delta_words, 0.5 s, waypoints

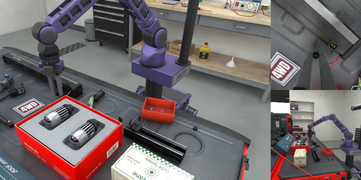R -301 473 681, 0 100 0, 100 0 0, 15. Camera 1376, 2 55 83, 100 -3 0

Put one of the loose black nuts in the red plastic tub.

R right 71 up 74 near 16 ccw 4 close 15
